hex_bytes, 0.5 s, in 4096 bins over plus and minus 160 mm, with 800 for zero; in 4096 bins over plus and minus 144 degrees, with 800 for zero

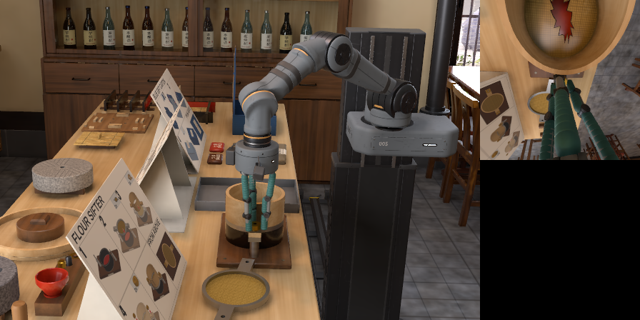R 50 668 1486, 1 100 0, 72 0 70, 28. Base. Camera 772, 1 32 95, 100 -2 0

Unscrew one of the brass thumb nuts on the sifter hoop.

7FF7FB7FE803806472DA4800800800
